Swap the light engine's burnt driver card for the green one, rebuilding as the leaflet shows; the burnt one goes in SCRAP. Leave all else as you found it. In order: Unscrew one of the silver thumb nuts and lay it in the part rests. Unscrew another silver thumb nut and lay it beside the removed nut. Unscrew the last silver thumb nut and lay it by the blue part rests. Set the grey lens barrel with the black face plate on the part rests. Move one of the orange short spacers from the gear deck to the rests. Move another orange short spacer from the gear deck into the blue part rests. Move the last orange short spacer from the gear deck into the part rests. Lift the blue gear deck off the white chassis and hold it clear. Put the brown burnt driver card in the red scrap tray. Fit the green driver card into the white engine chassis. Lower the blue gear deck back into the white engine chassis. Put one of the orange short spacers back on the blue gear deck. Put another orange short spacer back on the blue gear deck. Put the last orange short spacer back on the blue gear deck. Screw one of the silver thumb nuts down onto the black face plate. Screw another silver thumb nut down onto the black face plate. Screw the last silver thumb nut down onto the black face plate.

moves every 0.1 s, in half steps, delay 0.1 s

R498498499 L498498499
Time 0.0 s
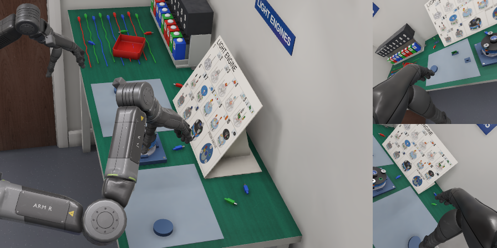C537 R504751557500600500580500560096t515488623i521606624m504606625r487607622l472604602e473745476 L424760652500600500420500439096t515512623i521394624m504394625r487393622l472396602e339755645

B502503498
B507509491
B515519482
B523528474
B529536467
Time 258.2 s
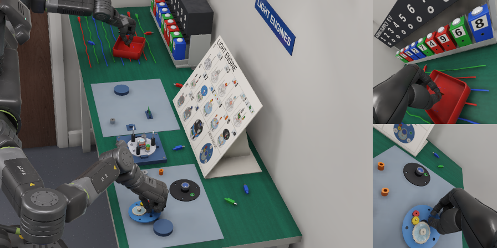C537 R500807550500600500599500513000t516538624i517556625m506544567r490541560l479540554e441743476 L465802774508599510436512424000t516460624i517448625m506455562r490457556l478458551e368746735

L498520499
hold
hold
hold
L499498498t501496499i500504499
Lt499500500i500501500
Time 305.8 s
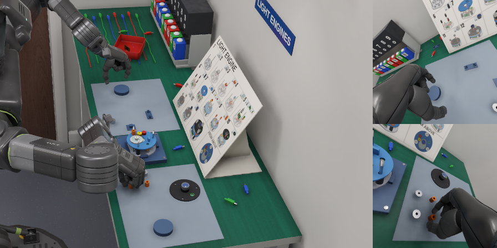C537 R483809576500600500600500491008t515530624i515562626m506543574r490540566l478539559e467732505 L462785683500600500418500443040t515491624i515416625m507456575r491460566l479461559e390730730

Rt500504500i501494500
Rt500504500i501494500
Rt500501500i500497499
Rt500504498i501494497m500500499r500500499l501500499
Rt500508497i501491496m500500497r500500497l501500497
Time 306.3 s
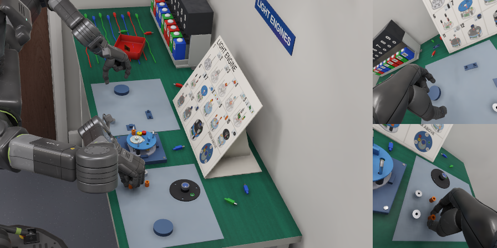C537 R483809576500600500600500491003t515532625i516557626m506543574r490540566l478539559e467732505 L462785683500600500418500443040t515491624i515416625m507456575r491460566l479461559e390730730

R498494499t501509497i501492497
R498486499t501509498m500500497r500500497
R500470508t502509498m500500497r500500497l501500498
R502454522500502500500m500500497l501501498e501466518
R503440543500504500500m500500497r500500497l500500498
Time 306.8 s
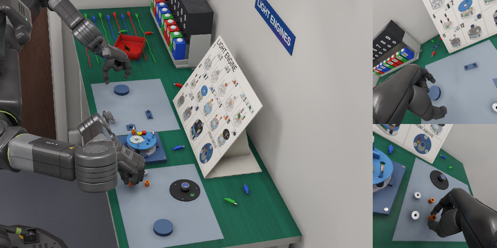C537 R483806577500600500600500491002t514533624i516556625m506544569r490540562l479540556e466731505 L462785683500600500418500443040t515491624i515416625m507456575r491460566l479461559e391730730

R505432563500506500500m500500497r500500497l500500498
R505432578500506500500
R506434581500506500500m500500497r500501497l500501498
R507444585e510458589
R508456589500504500500
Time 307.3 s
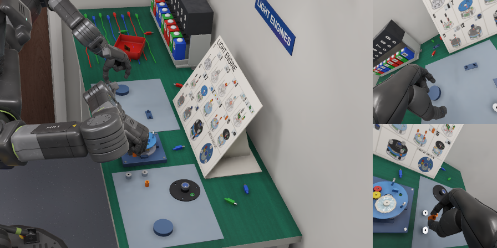C537 R484790594500600500599500486002t514533624i516556625m506544565r490541558l479540553e469721520 L462786683500600500418500443040t515491624i515416625m507456575r491460566l479461559e391730730

R506474581500504500500m500501498r499501499l500501499
R505490563500504500500
R502498537
R500498515t503508498r500502499
R498498501501500498500
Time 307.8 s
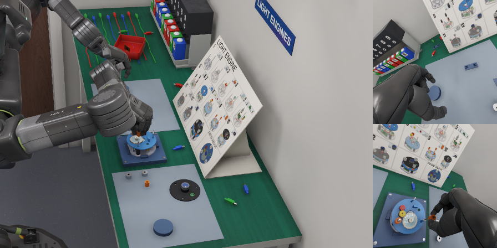C537 R486786610500600499599500484002t514533624i516556625m506545563r490542556l478542551e471716539 L462786683500600500418500443040t515491624i515416625m507456575r491460566l479461559e391730730

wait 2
R499498498
hold
R499500498
R499506498
R499512498
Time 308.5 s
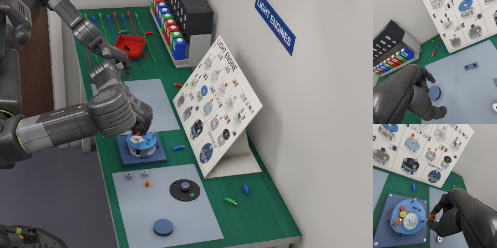C537 R486786611501600500599499484002t515533624i516556625m506545563r490543556l478542551e472716539 L462785683500600500418500443040t515491624i515416625m507456575r491460566l479461559e390730730

R498514499
R498514499
R497514497
R499512496
R499510498
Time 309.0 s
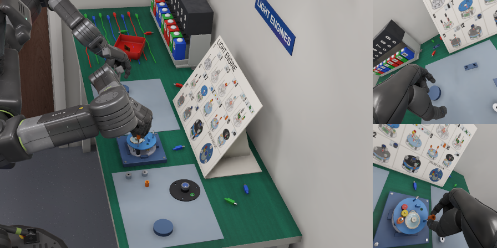C537 R486790611501600500599499484002t515533624i516556625m506545563r490543556l478542551e473718540 L462785683500600500418500443040t515491624i515416625m507456575r491460566l479461559e390730730

R499508498
hold
hold
hold
hold
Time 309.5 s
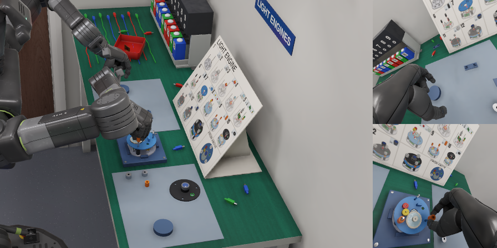C537 R486792611501600500599499484002t515533624i516556625m506545563r490543556l478542551e473720540 L462785683500600500418500443040t515491624i515416625m507456575r491460566l479461559e390730730

hold
hold
R499496496
hold
hold
hold
